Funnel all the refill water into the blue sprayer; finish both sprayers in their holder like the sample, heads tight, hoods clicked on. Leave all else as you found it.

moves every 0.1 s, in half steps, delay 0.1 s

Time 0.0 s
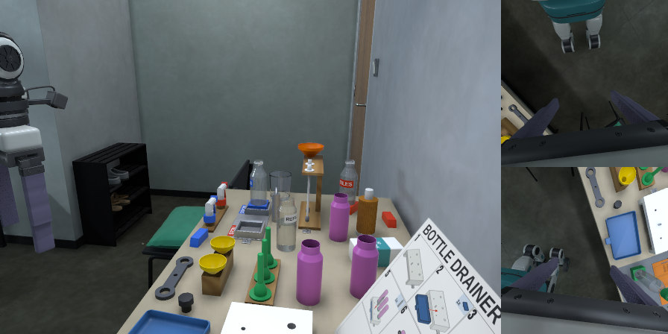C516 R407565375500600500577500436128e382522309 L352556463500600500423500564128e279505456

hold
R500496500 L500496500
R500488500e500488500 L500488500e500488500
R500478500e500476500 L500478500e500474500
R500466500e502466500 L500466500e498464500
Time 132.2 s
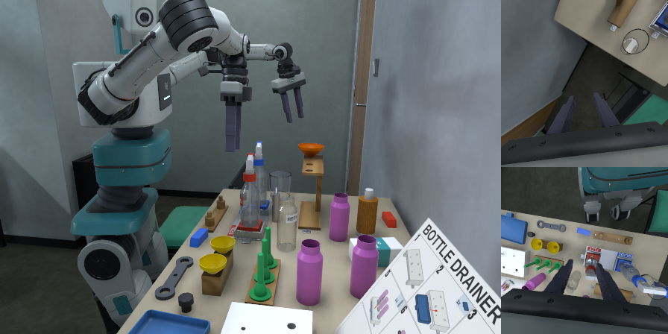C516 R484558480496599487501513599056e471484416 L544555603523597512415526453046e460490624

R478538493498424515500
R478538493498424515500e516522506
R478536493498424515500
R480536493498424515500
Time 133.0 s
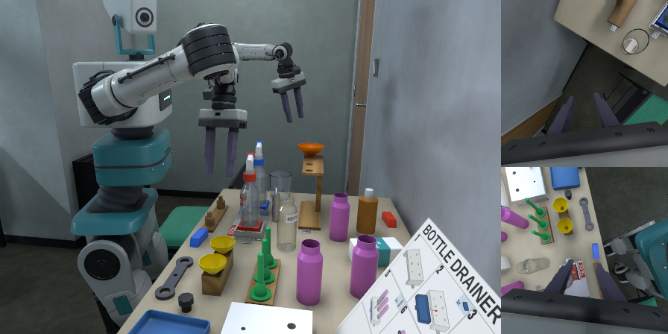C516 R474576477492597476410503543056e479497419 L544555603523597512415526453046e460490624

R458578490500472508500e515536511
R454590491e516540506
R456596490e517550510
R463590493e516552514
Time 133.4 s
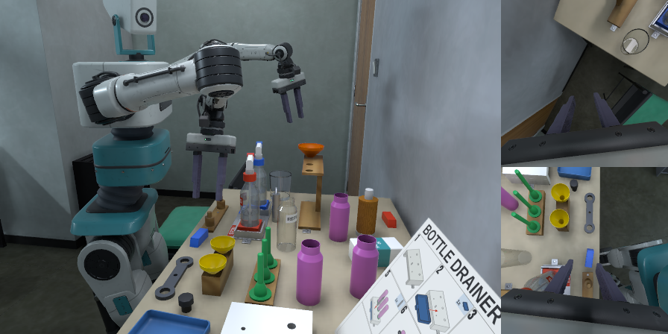C516 R465595475492596475405500531056e483506421 L544555603523597512415526453046e460490624

R476570496
R489546499
R496522499
hold
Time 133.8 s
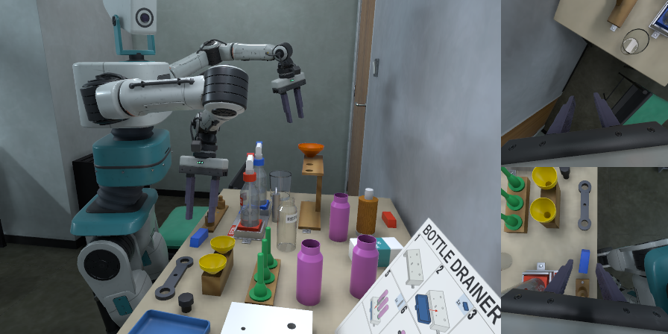C516 R462606474492596475405500531056e485513423 L544555603523597512415526453046e460490624

hold
hold
hold
hold
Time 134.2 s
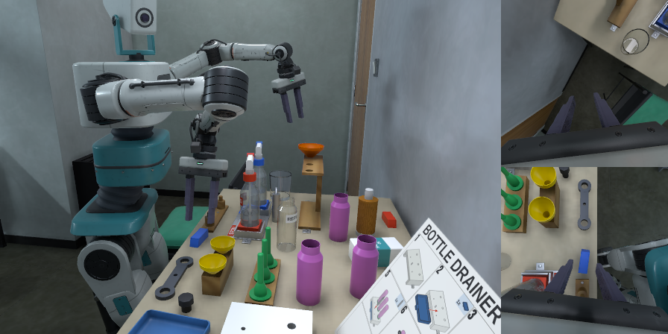C516 R462606474492597475405500531056e485513423 L544555603523597512415526453046e460490624

hold
hold
hold
R499514496500500500495
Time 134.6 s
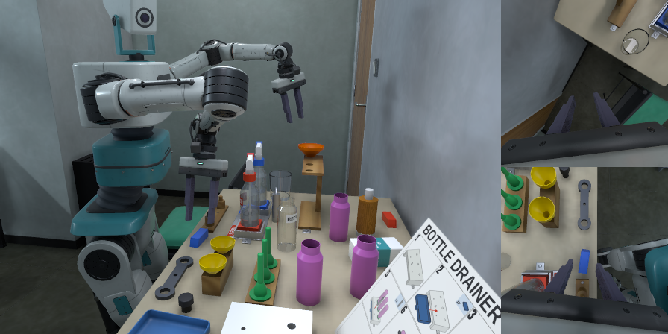C516 R462606474492597475405500531056e485513423 L544555603523597512415526453046e460490624

R499530494
R498544490
R497548488
R498540490
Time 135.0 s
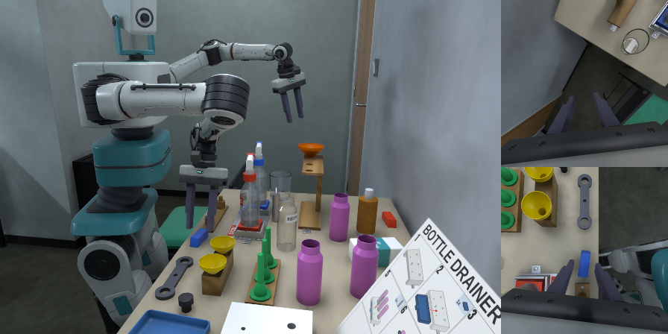C516 R461614472492596475405500531051e485519423 L544555603523597512415526453046e460490624

R499526494
R500512498
hold
hold
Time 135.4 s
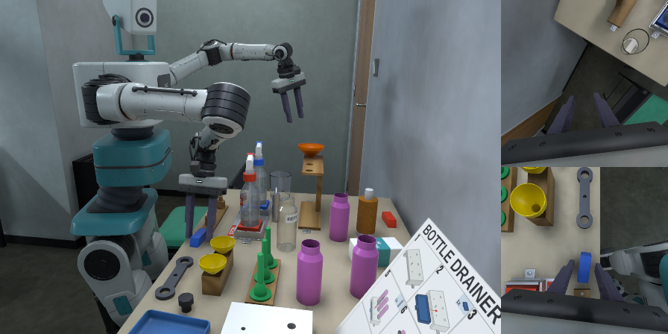C516 R461618471492597475405500531051e485521422 L544555603523597512415526453046e460490624

hold
hold
hold
hold
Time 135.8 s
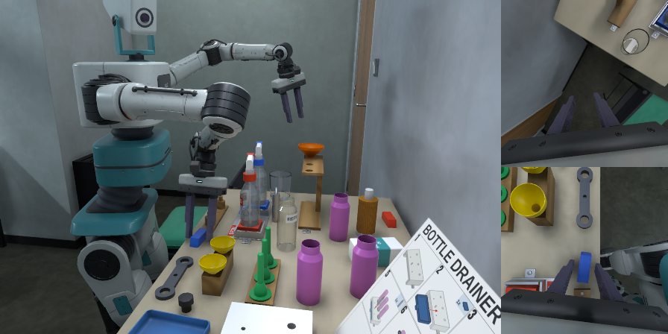C516 R461618471492597475405500531051e485521422 L544555603523597512415526453046e460490624

hold
R500500500500500500460
R500500500500500500460
R500500500500500500460
